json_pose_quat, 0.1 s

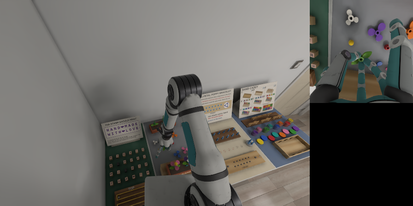R 447 83 74, 0 0 -100, -40 -92 0, 12, tips 0 -15 147, 97 -32 141, 7 11 146, -7 11 146, -98 -31 141. Base. Camera 23 184 1009, 69 -4 -72, -5 -100 0
{"arm": {"position": [0.447, 0.083, 0.074], "rotation": [0.002, 0.979, -0.206, -0.002], "gripper": 0.012, "thumb": [0.000, -0.015, 0.147], "index": [0.097, -0.032, 0.141], "middle": [0.007, 0.011, 0.146], "ring": [-0.007, 0.011, 0.146], "little": [-0.098, -0.031, 0.141]}, "base": [0.000, 0.000, 0.000]}

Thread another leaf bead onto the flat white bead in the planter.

{"arm": {"position": [0.463, 0.078, 0.083], "rotation": [0.002, 0.992, -0.128, -0.002], "gripper": 0.000, "thumb": [0.000, -0.010, 0.145], "middle": [0.005, 0.007, 0.144], "ring": [-0.006, 0.008, 0.144], "little": [-0.097, -0.031, 0.141]}}
